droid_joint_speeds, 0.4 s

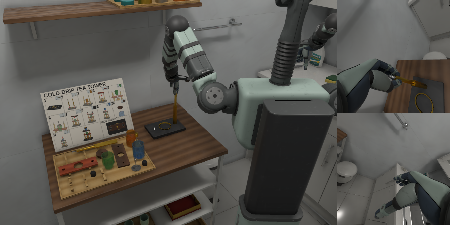R joints 163 52 57 126 75 -16 -20, 418 -237 428, 0 0 -100, 100 0 0, 81, tips 13 -10 103, 18 89 104, 3 90 105, -11 90 102. L joints 144 24 -13 108 -10 0 -34, 525 338 219, -1 1 -100, -99 14 1, 3, tips 13 -31 104, 20 -49 105, 5 -45 104, -8 -36 47. Torso joints 758. Base. Camera -768 359 879, 85 1 -52, 1 -100 0

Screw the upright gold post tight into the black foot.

[0.00, 0.00, 0.00, 0.00, 0.00, 0.00, 0.00, 0.00, 0.000, 0.000, 0.000, 0.000, 0.000, 0.000, 0.000, 0.000, 0.000, 0.000, 0.000, 0.000, -0.49, 0.25, 0.02, -1.01, -0.95, -1.56, -1.33, 1.00, 0.002, -0.008, -0.003, -0.001, 0.006, -0.002, -0.002, 0.002, -0.002, 0.000, -0.003, -0.003, 0.000, 0.000, 0.000, 0.000]
